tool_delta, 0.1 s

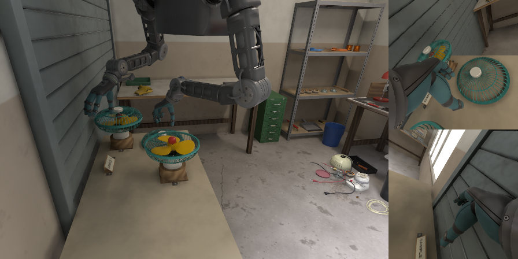R -378 335 886, -9 97 -25, -31 -26 -92, 96, tips 15 -12 123, 21 106 124, 4 106 125, -13 107 122. L -137 435 1041, 1 100 0, 87 -1 -50, 70, tips 15 -4 124, 23 -90 126, 6 -89 125, -10 -40 66. Base. Camera 608, 1 42 91, 100 -2 0

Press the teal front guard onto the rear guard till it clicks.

R500500500500500500500 L543457525501501514501t500501500i500500500m500500500r500500500 B500500500
